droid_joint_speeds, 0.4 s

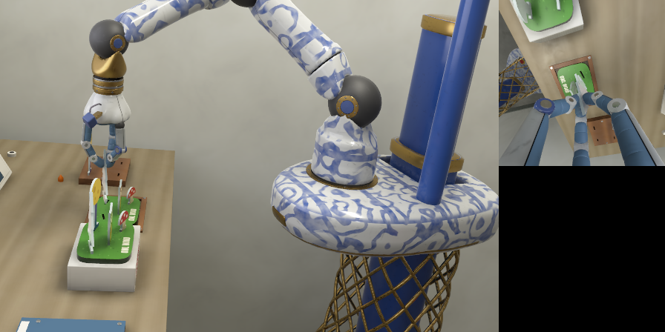R joints -130 -48 -125 90 -43 65 78, 553 -134 137, 0 -1 -100, 45 -89 1, 0, tips 0 -7 144, 9 4 146, -5 1 145. Torso joints 535. Camera 815 1052 622, -42 -83 -36, -91 41 11

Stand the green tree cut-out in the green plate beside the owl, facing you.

[-0.03, -0.03, -0.04, 0.03, -0.03, -0.06, 0.10, 0.74, 0.000, 0.000, 0.000, 0.000, 0.000, 0.000, 0.000, 0.000, 0.000, 0.000]
